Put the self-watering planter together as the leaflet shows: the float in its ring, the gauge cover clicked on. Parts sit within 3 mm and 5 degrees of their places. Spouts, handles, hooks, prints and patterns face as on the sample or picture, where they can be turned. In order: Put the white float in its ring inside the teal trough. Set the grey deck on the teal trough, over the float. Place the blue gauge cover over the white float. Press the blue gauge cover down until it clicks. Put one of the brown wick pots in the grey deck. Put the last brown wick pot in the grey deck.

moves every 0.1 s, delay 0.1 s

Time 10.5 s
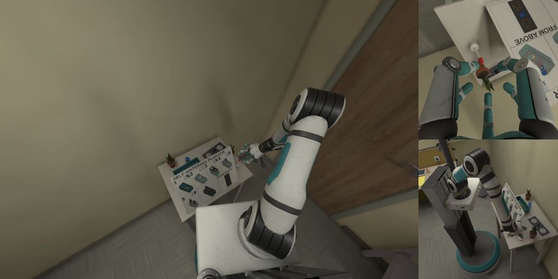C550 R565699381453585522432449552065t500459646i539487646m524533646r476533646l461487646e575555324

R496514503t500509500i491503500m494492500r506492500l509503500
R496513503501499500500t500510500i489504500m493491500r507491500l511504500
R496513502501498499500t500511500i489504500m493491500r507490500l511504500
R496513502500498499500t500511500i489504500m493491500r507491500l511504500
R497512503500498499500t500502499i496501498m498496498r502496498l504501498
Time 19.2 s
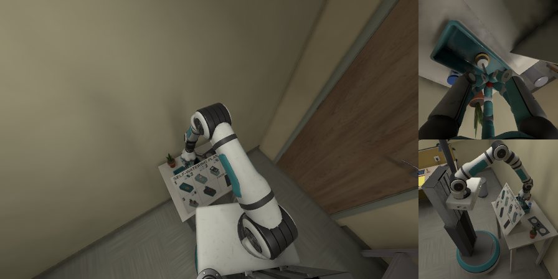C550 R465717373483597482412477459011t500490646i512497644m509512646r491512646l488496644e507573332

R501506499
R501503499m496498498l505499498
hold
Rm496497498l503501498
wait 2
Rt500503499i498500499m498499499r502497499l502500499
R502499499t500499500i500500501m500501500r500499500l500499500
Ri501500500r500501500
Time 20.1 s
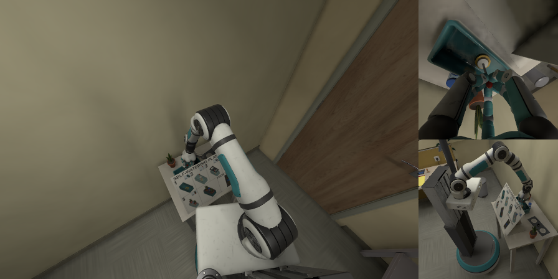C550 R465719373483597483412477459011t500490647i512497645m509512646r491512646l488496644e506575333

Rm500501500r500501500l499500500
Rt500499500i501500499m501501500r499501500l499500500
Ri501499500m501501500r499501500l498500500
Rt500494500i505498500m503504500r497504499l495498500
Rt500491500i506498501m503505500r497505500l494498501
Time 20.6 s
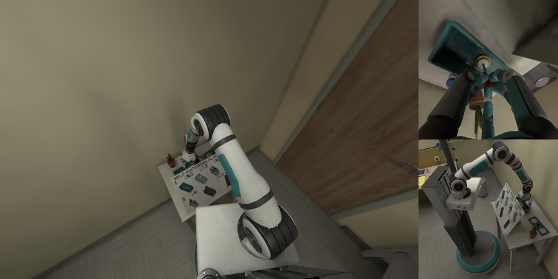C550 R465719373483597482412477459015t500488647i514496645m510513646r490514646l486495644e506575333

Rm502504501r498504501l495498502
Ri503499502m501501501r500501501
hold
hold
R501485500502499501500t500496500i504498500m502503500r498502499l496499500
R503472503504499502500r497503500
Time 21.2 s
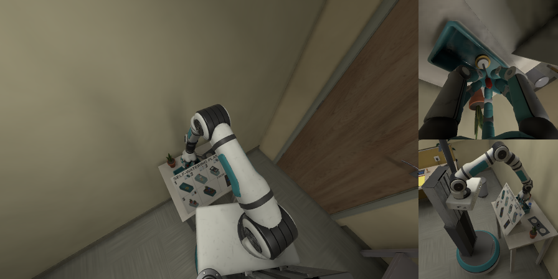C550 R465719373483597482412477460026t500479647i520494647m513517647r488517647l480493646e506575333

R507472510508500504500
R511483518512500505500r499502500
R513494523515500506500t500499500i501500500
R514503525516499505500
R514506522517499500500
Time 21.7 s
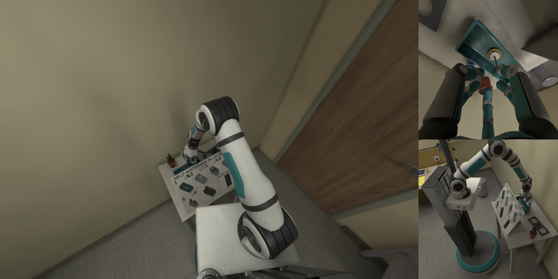C550 R468709381475597500414478455034t500475647i523492646m515520647r485520646l476492646e512565329

R512506518517499496500
R509504514514498495500
R508503511511498495500
R508503510509498495500
R512504513509497496500
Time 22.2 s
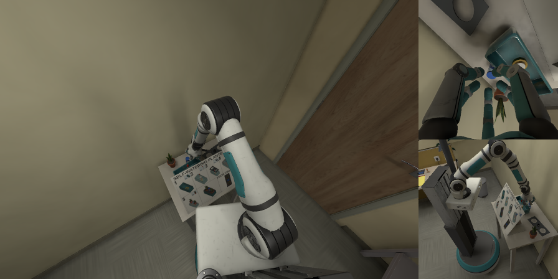C550 R474712392480595525415495448034t500475647i524492646m515520647r485520646l476492646e512566330

R522508522509494496500
R533512529507492495500
R538513531500492494500
R539513527493492494500
R537511523489493494500
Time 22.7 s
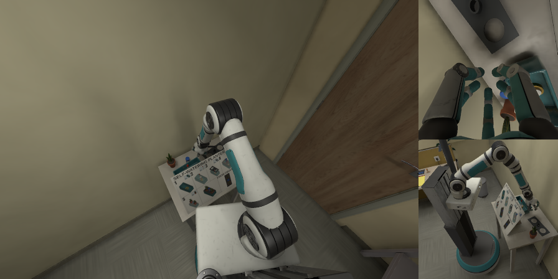C550 R487718405485593533422509439034t500475647i524492646m515520647r485520646l476492646e517572336

R535510521487494493500
R534509519485495491500
R534509518485496491500
R532508515489498493500
R526506511493499496500
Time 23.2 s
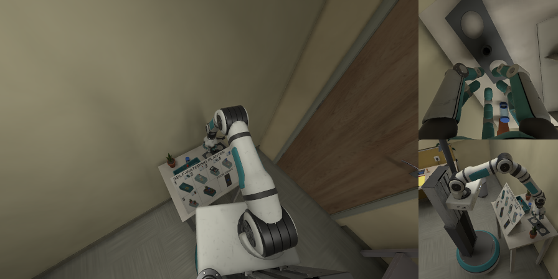C550 R506724416496600507430502429034t500475647i524492646m515520647r485520646l476492646e526586345

R515502505
hold
R501499499500500500500
R500499499
hold
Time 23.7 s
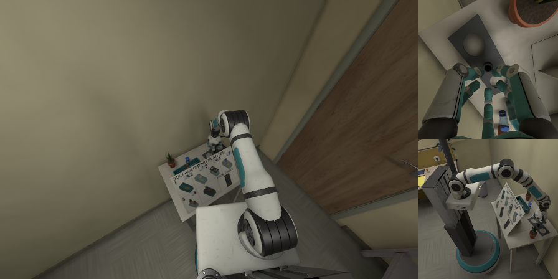C550 R513726419500600500431500428034t500475647i524492646m515520647r485520646l476492646e529592348

hold
R503507500
R504516500500501500500
R505521500
R504520500
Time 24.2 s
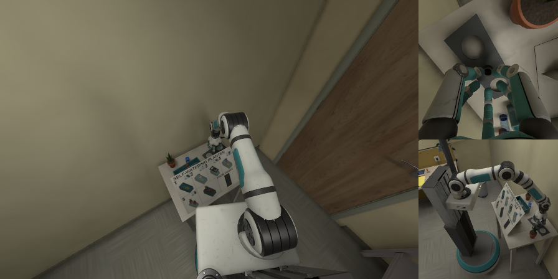C550 R514731420500600500430500428034t500475647i524492646m515520647r485520646l476492646e529595348

R503517499
R502513499
R501506499
hold
R501499499
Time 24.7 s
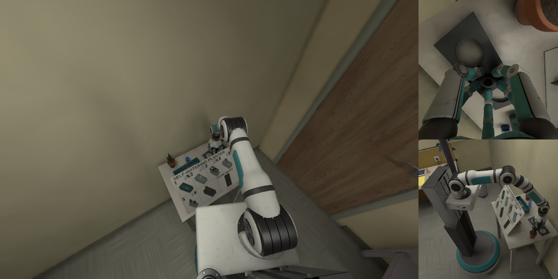C550 R515738420500600500430500428034t500475647i524492646m515520647r485520646l476492646e529602350

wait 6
Rt500503500i497501500m498497500r502497500l502501500
Rt500505500i496501500m497496500r503496500l504501500
Rt500505500i496501500m497496500
Rt500505500i495502500m496496500r503496500l504501500
Rt500505500i495502500m497496500r503496500l504501500
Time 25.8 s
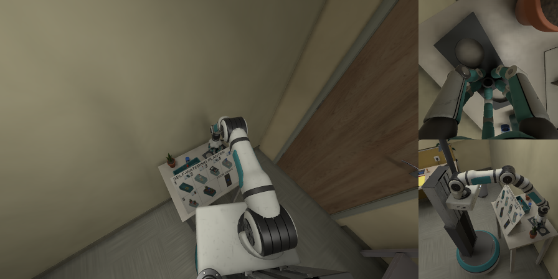C550 R515738420500600500430500428026t500479647i521493647m513517647r487517647l479493646e529602350

Rt500501500i495502500m496495500r500499500l504501500
Rt500502499i499500499m498498499r501498499l501500500
Rt500505497i495502497m496494496r504494496l505502497
Rt500509496i490503494m493491493r508490494l510503494
Rt500510495i488504493m492489492r509488493l512504493
hold
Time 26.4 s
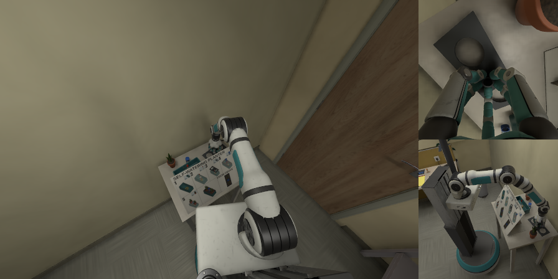C550 R515738420500600500430500428021t500482647i517495646m510514647r489515647l482494646e529602350

Ri489503494
hold
Rr507490493
hold
R501493499
R501483499500501500500
R500471499500502500500
R498461497500503500500
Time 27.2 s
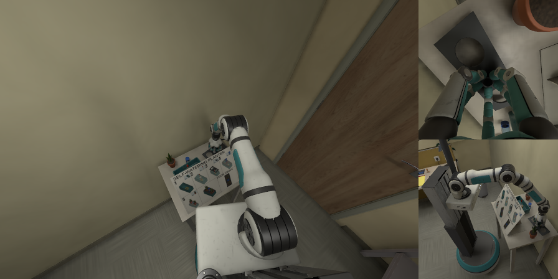C550 R515734420500600500429500429020t500482647i517495646m510514647r489515646l482494646e529600349

R493455493500504500500
R487454487500504500500
R480460480500504500500
R474469473500503500500
R469479468499502500500
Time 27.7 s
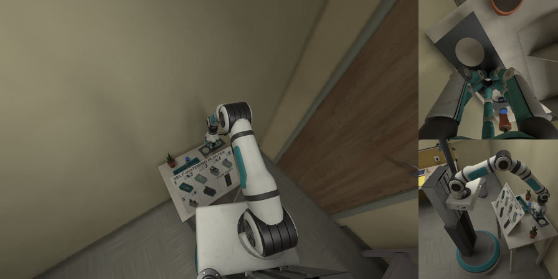C550 R507712413500600501425501434020t500482647i517495646m510514647r489515646l482494646e527579343

R466486466499502500500
R465491466
R464493465500501500500
R464494465
R464494465
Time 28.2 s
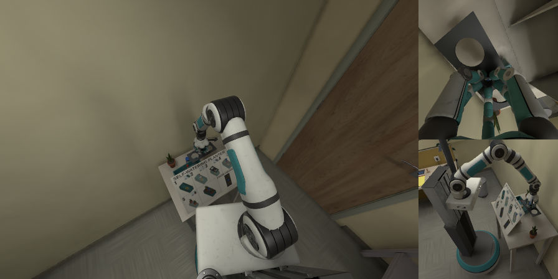C550 R488706394501600501423501437020t500482647i517495646m510514647r489515646l482494646e517567333

R465494465499500501500
R466494466499499501500
R469496468
R473499473500498500500
R481506480m491491494r507490495
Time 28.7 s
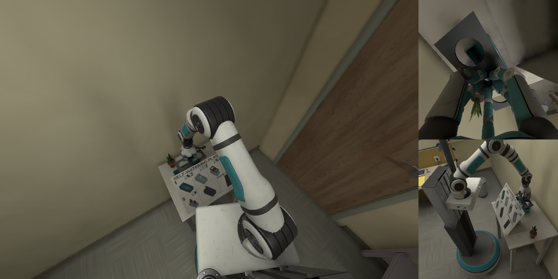C550 R469704376500600500423501436020t500482647i517495646m510514647r489515646l482494646e507562324

R490513489
R497513496
R500506498500500501500
hold
R501498499
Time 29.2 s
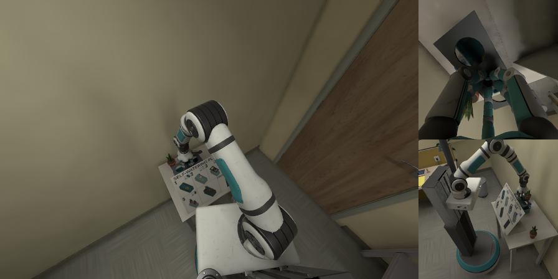C550 R465709372500600500424500435021t500482647i517495646m510515647r489515647l482494646e502565323

hold
hold
hold
R501507499i489502495m492489493r507489493l511505494
R501516499500499501500
R501522500
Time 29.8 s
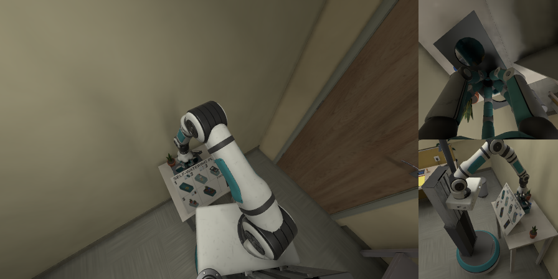C550 R464711372500600500424500435021t500482647i517495646m510514647r489515647l482494646e502566323

R502522500
R501517499500500501500
R501511499
R502508499
R501506499
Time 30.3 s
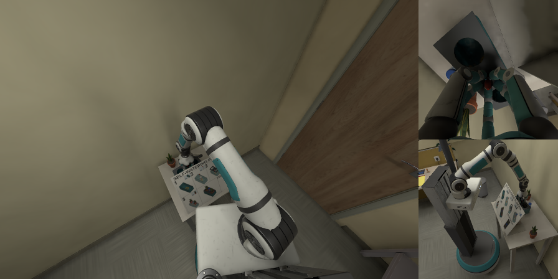C550 R465721373499600500425499434021t500482647i516494646m510514647r489515647l482494646e500573327

R501503499
R501500499
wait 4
Rm491490493r508490494l511503494
hold
hold
R502499498
R503499497500502500500
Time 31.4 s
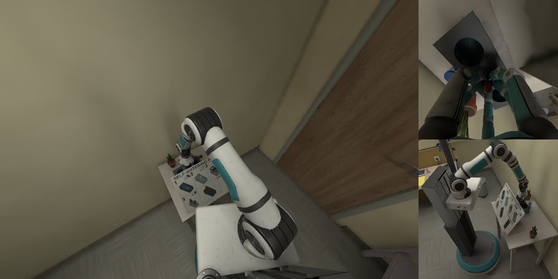C550 R464723372499600500425499434021t500482646i516495646m510514647r489516647l482494646e499575328

R504499496500503500500
R505499494500503500500
R505499493500503500500
R505499493500503500500
R504499495500503500500
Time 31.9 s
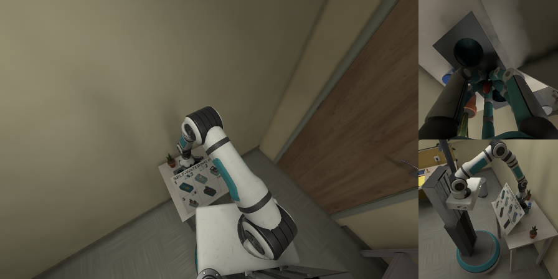C550 R466723370499600500421499438021t500482646i516494646m510514647r489516647l482494646e500573327

R504499496
R503499497
hold
R501499499i491503495r507489494l512503494
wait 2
Rt500505498i495502498m496495497r504494497l506502497
Rt500501500i499500500m500499500r501500500l500501500
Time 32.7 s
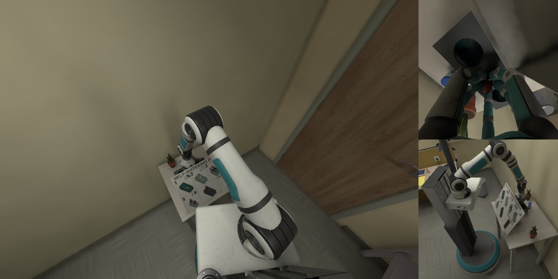C550 R467723369499600500420499440021t500482647i516495646m510514647r489516647l482494646e500573327

R501498499t500499500i501500500m500501500r500501500l499500500
Rm500501500
Rt500499499i501500499r499500499l499500499
Ri501499499m500501499r499501499l499499499
Rt500495500i504498500m503504499r497504500l496498500
Rt500496500r498503500
Ri504499500l498499500
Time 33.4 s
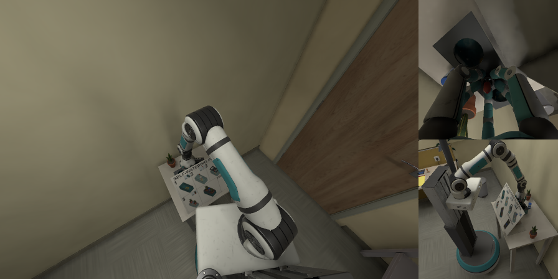C550 R467723369499600500420499440029t500477647i520493646m512518646r486519647l478493646e500573327

hold
hold
Rl500500501
Ri501500501r500499500
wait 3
R501485500501500501500t500496500i503499500m502503500r498503500l497499500
R501471500502499501500t500495500i504499500m503504500r498504500l496499500
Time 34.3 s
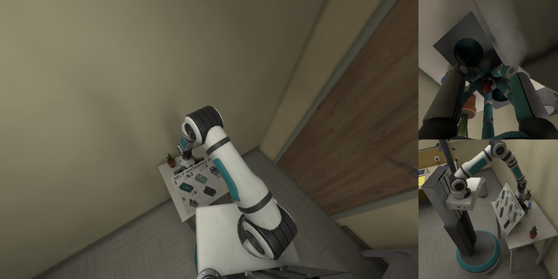C550 R467722369499600500420499440033t500476646i524492647m514520646r485520647l476492647e500572327

R501466502506496504500
R499468505509494506500r499502500
R497478513510494506500
R494492521508493504500
R491507528504492501500
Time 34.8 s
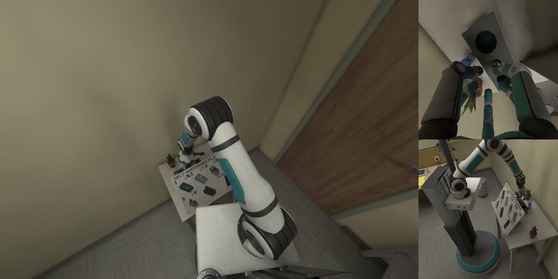C550 R465707374490599513426501433042t500471646i527491647m517524646r483523647l473491647e505560321

R490517531500491498500
R491521530495491494500
R492520527491492492500
R493518522492494493500
R495514517494496495500
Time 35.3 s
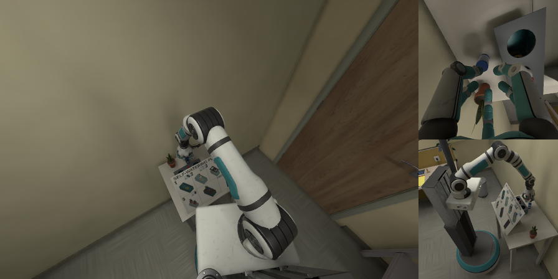C550 R460717390497600504438501422042t500471646i528491647m517524646r483523647l473491647e501576330

R498507509
R500501502
R501498499500500500500
hold
hold
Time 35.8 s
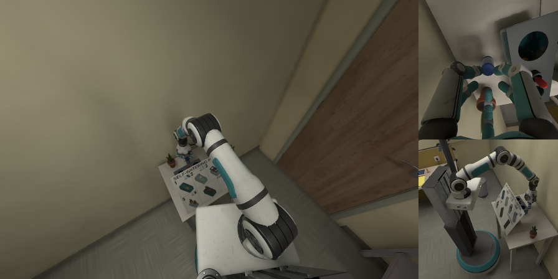C550 R459720393500600500440500420042t500471646i528491647m517524646r483523647l473491647e500586333

R504511501
R507522501500501500500
R506524500500502500500
R503518500
R502510500
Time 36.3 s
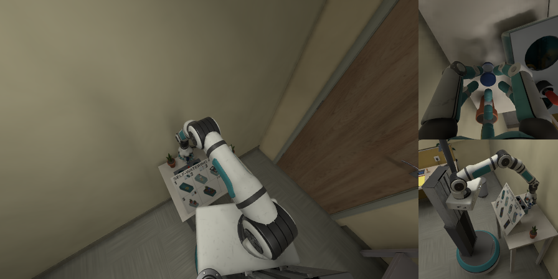C550 R461729394501600500438500421042t500471646i528491647m517524646r483523647l473491647e499591335

hold
hold
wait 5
Rt500503500i496501500m498497500r502497500l504501500
Rt500505500i494502500m497496500r503496500l506502500
Rr503496500
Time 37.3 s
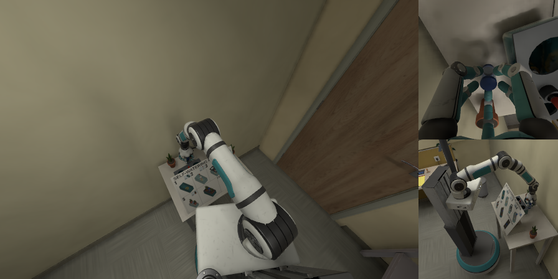C550 R461731394500600500438500421039t500472646i526492647m516523647r484522647l474492647e499594336

Rt500505500i494502500m497496500r503495500l506502500
Rt500505500i494502500m497496500r503495500l506502500
Rt500505500i498500499m500499500r500499499l501500499
Rt500501499i495502497m498497498r503496498l505502497
Rt500504497i490503495m495493496r506492495l510503495
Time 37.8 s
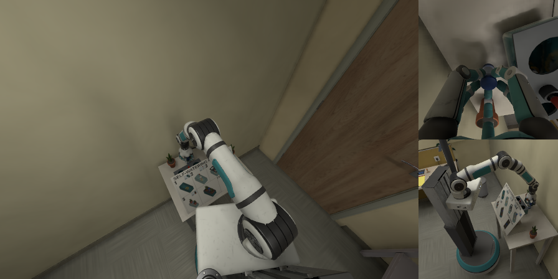C550 R461731394500600500438500421031t500478647i522493648m514520647r486519647l478493648e499594336

Rt500507496i486504493m492489494r509488493l514505493
Rt500508496m492489494l514505493
Ri486505493
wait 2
R501487499
R501474498
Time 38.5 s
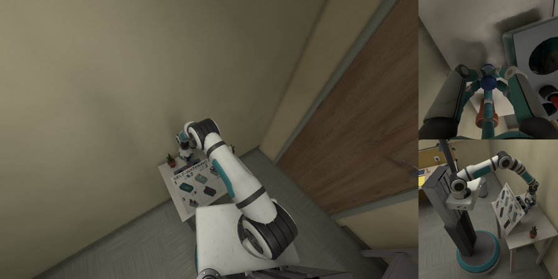C550 R461731394500600500438500421028t500478646i521493647m513518646r487518647l479493647e499594336

R502461494
R504455488500499500500
R506453479500498500500
R508457470500498500500
R509463464500498500500
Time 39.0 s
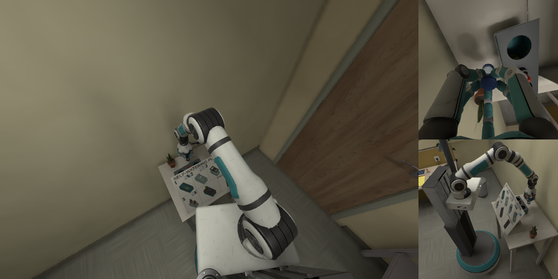C550 R462711389500600500440500420028t500478646i521493647m513518646r487518647l479493647e502575330

R510469462499497499500
R509479466499497499500
R508490473499498500500
R505504483
R502515492500499500500
